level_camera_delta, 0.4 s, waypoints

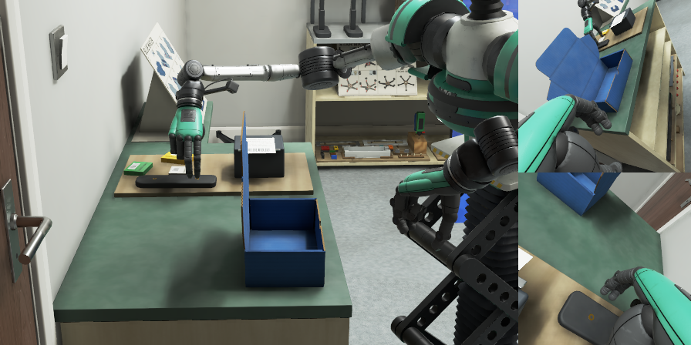R -154 626 1736, 0 100 0, -2 0 -100, 70, tips 15 4 124, 23 89 125, 6 89 125, -10 40 66, -22 39 59. L 249 513 1110, -9 99 11, 61 14 -78, 44, tips 14 -17 124, 24 -77 125, 6 -76 125, -10 -40 66, -22 -39 60. Base. Camera 682, 0 35 94, 100 1 0

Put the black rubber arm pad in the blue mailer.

R499531498t500501500i500500500m500500500r500500500l500500500 L500500500500500500499t500499500i500500500r500500499l500500500 B500500500
